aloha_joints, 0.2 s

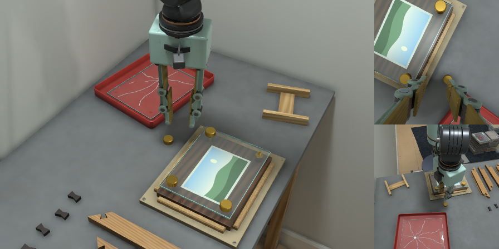R joints 13 49 92 0 40 58, 854 -197 99, -1 0 -100, 95 32 -1, 44. Torso joints 168. Camera 456 507 808, 35 -65 -68, -87 -49 2
[0.233, 0.848, 1.604, -0.004, 0.701, 1.014, 0.25, 0.168]

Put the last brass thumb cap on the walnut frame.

[0.227, 0.873, 1.578, 0.000, 0.697, 0.682, 0.25, 0.168]
